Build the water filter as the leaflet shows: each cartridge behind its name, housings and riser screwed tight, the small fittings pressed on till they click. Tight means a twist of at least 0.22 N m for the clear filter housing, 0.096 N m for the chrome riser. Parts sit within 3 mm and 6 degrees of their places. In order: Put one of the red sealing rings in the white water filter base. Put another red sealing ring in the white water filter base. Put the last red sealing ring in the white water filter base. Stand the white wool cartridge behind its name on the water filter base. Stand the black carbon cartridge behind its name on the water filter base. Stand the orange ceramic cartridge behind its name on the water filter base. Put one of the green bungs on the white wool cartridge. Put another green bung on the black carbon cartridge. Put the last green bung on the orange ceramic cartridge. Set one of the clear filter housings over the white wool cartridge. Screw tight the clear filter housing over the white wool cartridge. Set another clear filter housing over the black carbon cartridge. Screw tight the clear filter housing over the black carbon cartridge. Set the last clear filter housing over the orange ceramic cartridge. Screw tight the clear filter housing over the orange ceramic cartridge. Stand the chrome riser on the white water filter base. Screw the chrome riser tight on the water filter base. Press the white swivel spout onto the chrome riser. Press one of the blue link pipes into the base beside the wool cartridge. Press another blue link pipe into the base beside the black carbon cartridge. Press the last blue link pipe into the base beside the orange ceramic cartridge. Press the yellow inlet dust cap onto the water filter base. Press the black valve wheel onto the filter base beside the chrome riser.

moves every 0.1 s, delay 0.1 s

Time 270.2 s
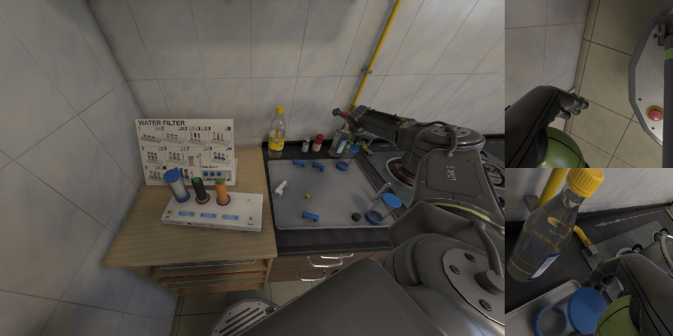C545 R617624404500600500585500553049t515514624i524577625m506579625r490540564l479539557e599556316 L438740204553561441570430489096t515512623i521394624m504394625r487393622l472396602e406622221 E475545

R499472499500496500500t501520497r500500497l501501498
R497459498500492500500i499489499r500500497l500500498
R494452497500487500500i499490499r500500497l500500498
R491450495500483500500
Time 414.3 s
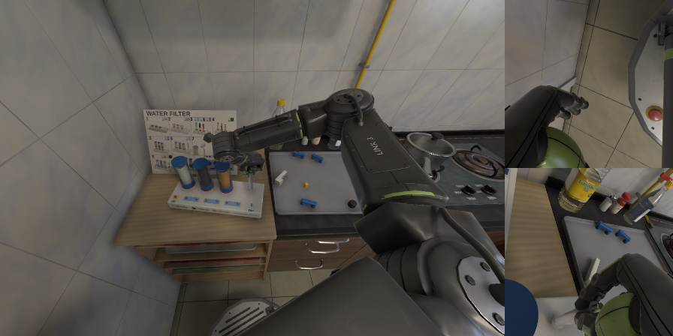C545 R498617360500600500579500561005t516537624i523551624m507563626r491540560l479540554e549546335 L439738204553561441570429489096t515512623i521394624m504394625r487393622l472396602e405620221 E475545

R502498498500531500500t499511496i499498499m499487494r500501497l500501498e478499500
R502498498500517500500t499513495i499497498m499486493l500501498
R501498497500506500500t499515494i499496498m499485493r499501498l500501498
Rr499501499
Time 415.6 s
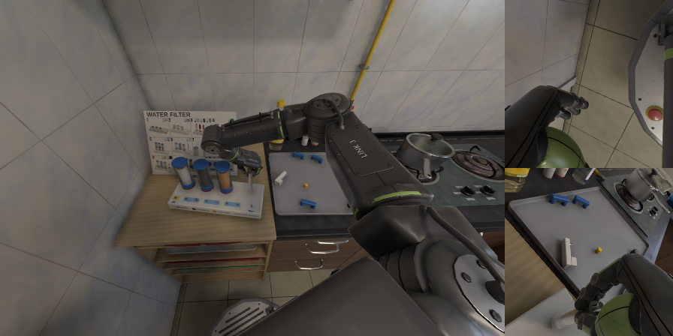C545 R498619360501600501594499533004t516538623i523550624m506563626r490543556l478542551e542548335 L439740204553561441570429489096t515512623i521394624m504394625r487393622l472396602e406621221 E475545

R501498498500498501500t498514495i499498500m500485493
R501498497499493501500t499507498i500499500m500493497
R501498496499486501500t500499500i500500499m499500500
R500498496499477500500t500498500i500502499m499502500
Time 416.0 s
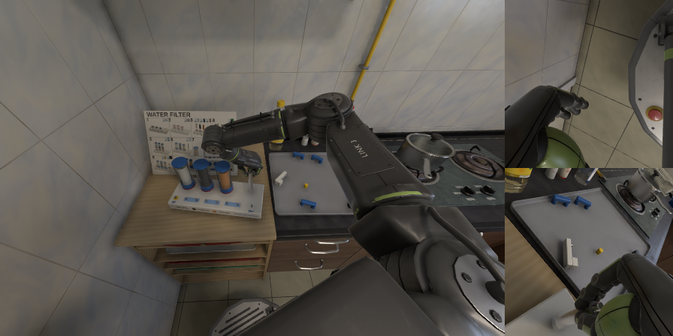C545 R498619360500600500592500539005t517537624i524551624m506563626r490543556l478542551e544547335 L439740204553561441570429489096t515512623i521394624m504394625r487393622l472396602e406621221 E475545

R500498497499468500500t499496500i500504500m500504500
R501498497499459500500t498493500i501510500m501505499r500498502l500499502e526490499
R501499498500454500500i500511500r500499504l500499503
R502500499500452500500t499496501i500511501m500498500r500497505l501498506e537489495
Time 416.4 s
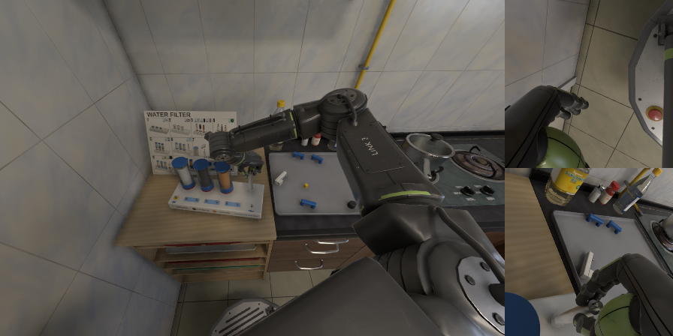C545 R497619359500600500563500578018t516531624i524560624m506568626r490542557l478541552e554545335 L439740204553561441570429489096t515512623i521394624m504394625r487393622l472396602e407622221 E475545

R502501498499451500500i499505501r500499506
R501499498499451501500i499500501m500497500l500500503
R501498498499451501500i500498500r500501503l500500502e545498488
R502499498500452501500r500500502l500500502
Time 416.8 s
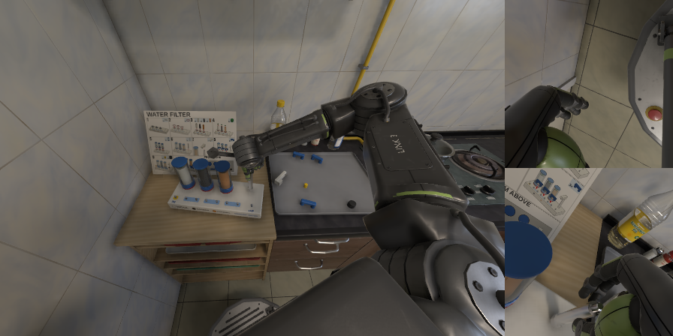C545 R497618359500600499497501600023t515529625i523566625m506566626r490540564l478540557e572542331 L439740204553561441570429489096t515512623i521394624m504394625r487393622l472396602e406621221 E475545

R502499498500453501500r500500502
R502499498500456501500e529497487
R501498499500460501500l500499501
R501498499500464501500
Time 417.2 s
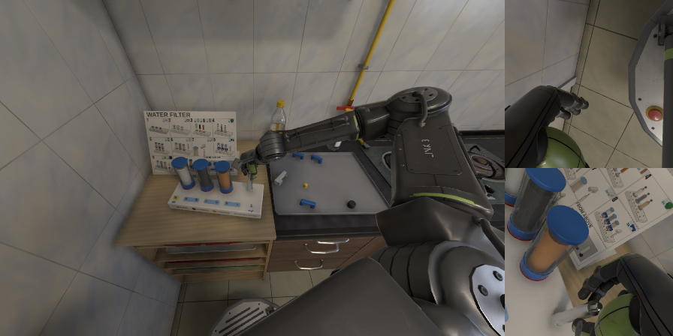C545 R498619358500600499441501581022t515529625i524565625m506566626r490540566l479540559e582542327 L438740204553561441570429489096t515512623i521394624m504394625r487393622l472396602e406621221 E475545

R501499499500470501500e507499496
R500498500500478501500
R500498499500489500500e504504499
hold
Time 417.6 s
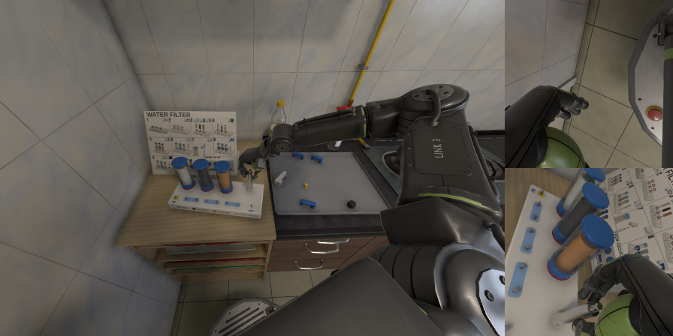C545 R498618358500600499411500546022t515529625i524565625m506566626r490540566l478539560e585541325 L439740204553561441570429489096t515512623i521394624m504394625r487393622l472396602e406621221 E475545

R501500498500499500500
R500499499
hold
hold
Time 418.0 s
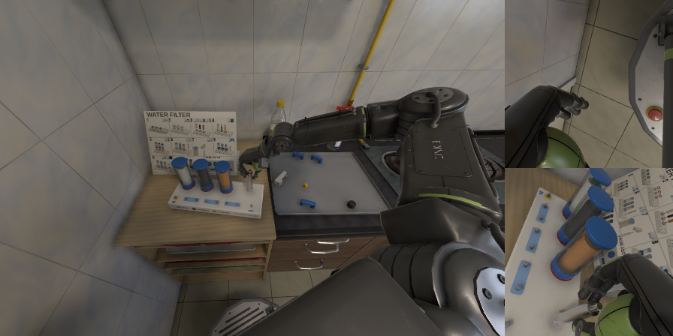C545 R498619358500600499411500545022t515529625i524565625m506566626r490540566l478539560e585541325 L438740204553561441570429489096t515512623i521394624m504394625r487393622l472396602e406621221 E475545

R499499499500502500500t500505500i500496500m500494500
R499498499500503500500e501503500
R500498499500505500500t500505500i500495500m500494500e502506500
R500499499500509500500t500500499i500495500m500499499e502506500
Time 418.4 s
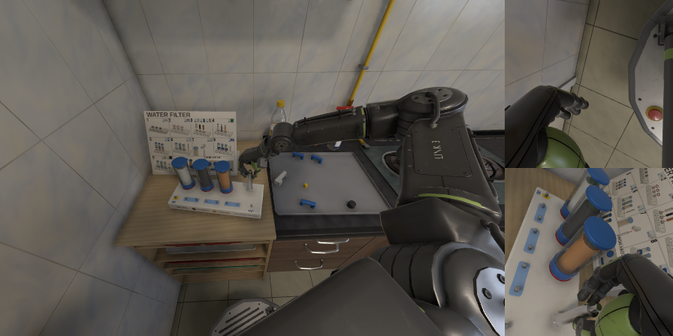C545 R498618358500600499412500548015t515532625i524562625m506561626r490540566l478539560e586543325 L439740204553561441570429489096t515512623i521394624m504394625r487393622l472396602e406621221 E475545

R499499498501514500500i500495500m500499499
R499500498500520500500i500495500
R499499498500529500500i500495500e496513504
R499499499500538499500t500499500i500495500
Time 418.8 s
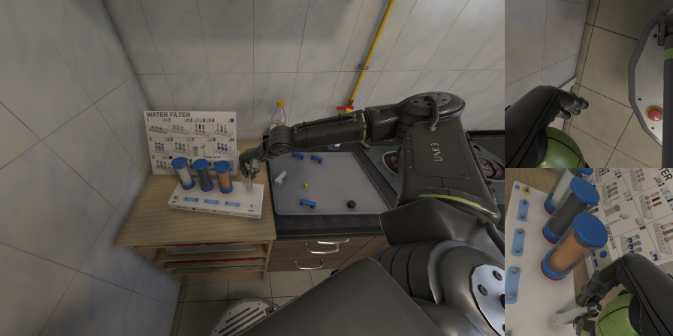C545 R498618358500600499427500568013t515531624i524556625m506562626r490540566l478539560e585546326 L438740204553561441570429489096t515512623i521394624m504394625r487393622l472396602e406621221 E475545

R499499500501546499500t500502500i499499499m500497499
R499499500501550500500t501509498i498496498m500493497r500500498l501501498e465503515
R499499500501552500500t501516495i498494497m499490496r500500497l501500497
R500499500501553499500t501517494i498493497m499489495r500500497l501500497e451503515
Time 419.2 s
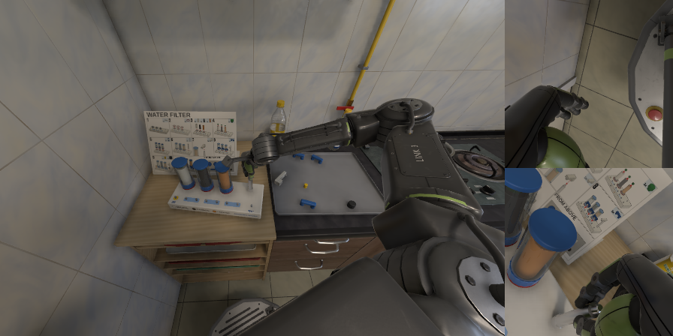C545 R497618359499600499476500597009t516533624i523553625m507562626r490540565l479539560e577548330 L439740204553561441570429489096t515512623i521394624m504394625r487393622l472396602e406621221 E475545

R500498499501552499500i498493497m499488495r500500497l501500497e450499512
R501498500501552500500i499495498r500500497e453500508
R501498499500552500500m499487494r500500497l500500498
R501497498500551500500m499486494r500500497l500500498e462503502
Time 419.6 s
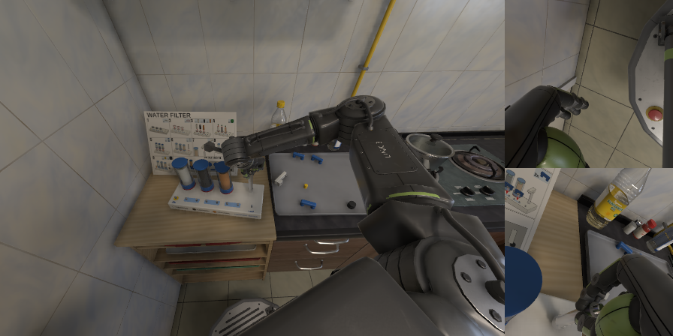C545 R497619359499600500559500581005t516536623i523550624m506562626r490540561l479539555e553550335 L439740204553561441570429489096t515512623i521394624m504394625r487393622l472396602e407622221 E475545

R501497498500543500500l500500498e466493500
R501497498500532500500t500514495i499495498r500501497l500501498e474490499
R501497497500518500500
hold
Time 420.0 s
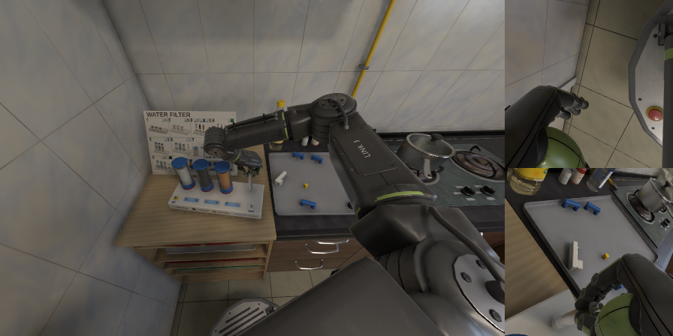C545 R498619360500600500592500539004t517537623i523550624m506562626r491540558l479540553e544548335 L439740204553561441570429489096t515512623i521394624m504394625r487393622l472396602e407621221 E475545

Rt499514495m500485493r499501499l500501499
hold
R500498498500500500500
Rt498514495m499484493r500502499l500501499
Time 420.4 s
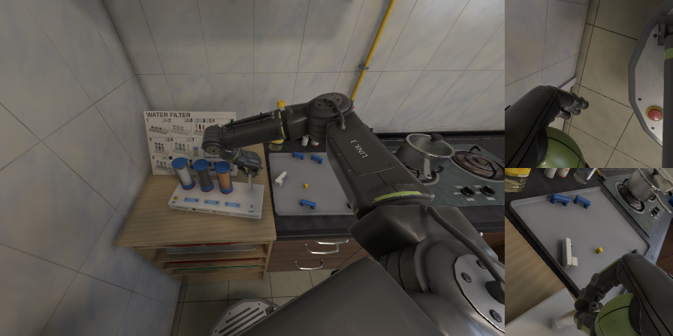C545 R498619360500600501594500534004t517537623i523549624m507562626r490542556l478541552e543548335 L439740204553561441570429489096t515512623i521394624m504394625r487393622l472396602e407622221 E475545

hold
hold
R500499499500500500500
hold
Rt497514495i499497499
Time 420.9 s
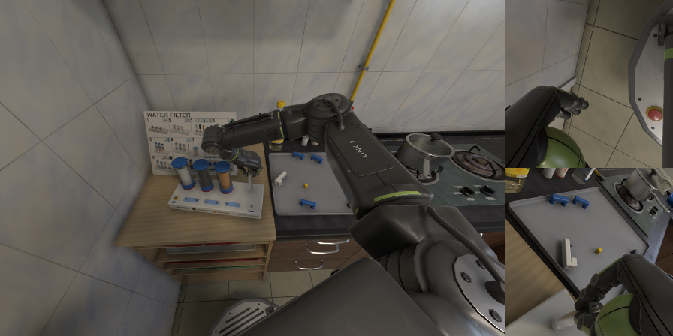C545 R498619360501600501594499533004t517537623i523549624m507562626r490543556l478542551e542548335 L439740204553561441570429489096t515512623i521394624m504394625r487393622l472396602e407622221 E475545

hold
R500499499500500500500
hold
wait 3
R500498498498493501500t498508497i499499499m499491496
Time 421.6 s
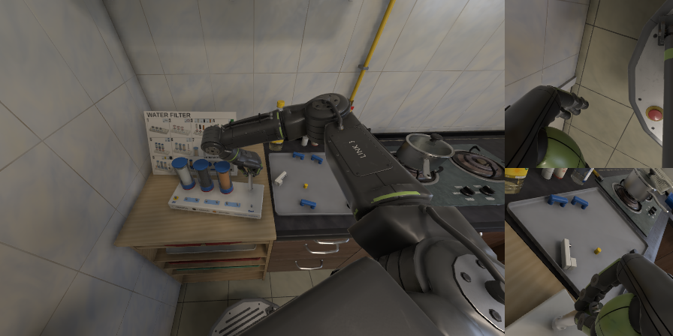C545 R498619360501600501595498532004t516537623i523549624m507562626r490543556l478542551e542548335 L439740204553561441570429489096t515512623i521394624m504394625r487393622l472396602e407622221 E475545

R499497496497486502500t500501500i500499500m500499500
R499497496498477501500t500498500i500502500m500502500
R500498496499467500500t499496500i500503500m500503500
R501499497499459500500t499492500i501511500m500505499r500499502l500499501e526490499
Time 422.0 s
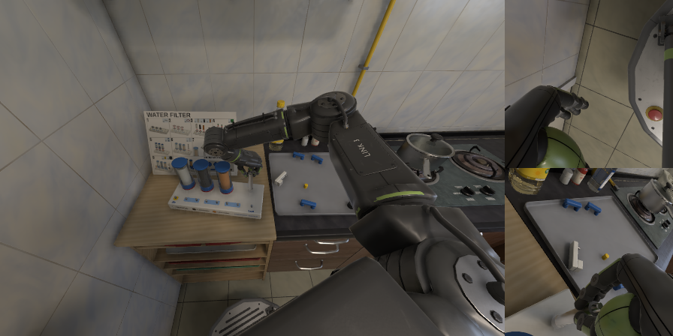C545 R497619359500600499584500555008t517535623i524552625m506565627r490543556l478542551e547546335 L439740204553561441570429489096t515512623i521394624m504394625r487393622l472396602e407622221 E475545

R501499498499454501500i500513500m500504499r500498504l500498504
R501499498499452501500t499496501i500513500m500500499r500496505l501497504e537489495
R501500498499451500500i499506501m500497500r500499506l501499505
R501500498500451500500i500500501m500497500r500500504
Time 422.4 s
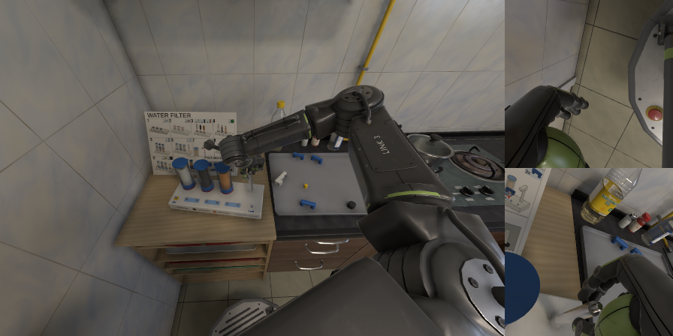C545 R497619359500600499531501595024t515528624i524567625m506568626r490540560l478539555e562542333 L439740204553561441570429489096t515512623i521394624m504394625r487393622l472396602e406622221 E475545

R502499498500452501500r500501503l500500503e546499488
R502499498499452501500r500500502
R502499498499452501500r500500502l500500502e537499486
R502499499500456501500
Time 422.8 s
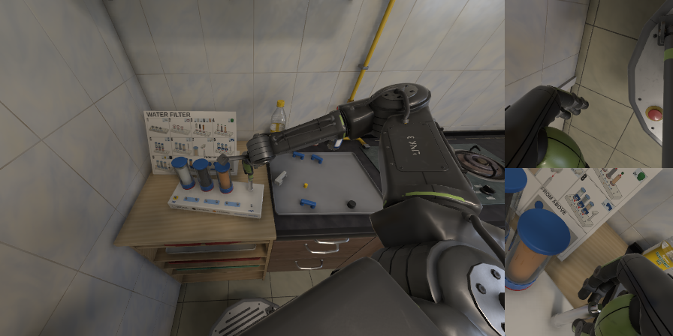C545 R497619358501600499462502592022t515528624i524565625m506565626r490541565l478539558e579542328 L438740204553561441570429489096t515512623i521394624m504394625r487393622l472396602e406621221 E475545

R502499499500461501500e516491491
R502499500499465501500
R501497500500470502500r500499501e507500496
R500498500500478502500e508510498
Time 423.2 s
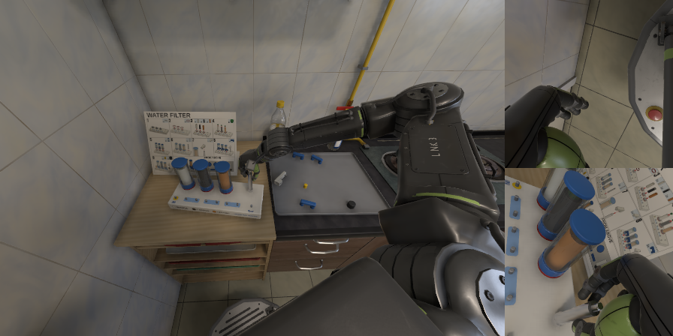C545 R498619358501600499418501557022t515528624i524565625m506565626r490541566l478539559e584540325 L438740204553561441570429489096t515512623i521394624m504394625r487393622l472396602e406622221 E475545

R500499499500489501500
hold
hold
hold
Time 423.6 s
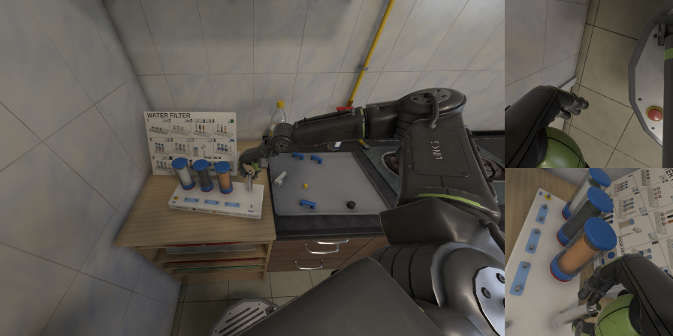C545 R498619358499600499411500545022t515528624i524565625m506565626r490540566l478539559e585542325 L438740204553561441570429489096t515512623i521394624m504394625r487393622l472396602e407622221 E475545

hold
R500499499500501500500t500505500i500495500m500494500
R501499499500503500500e501506500
R500499498500505499500t500505500i500494500m500494500e502507500
R500499498500508500500t499500500i500494500m500498499
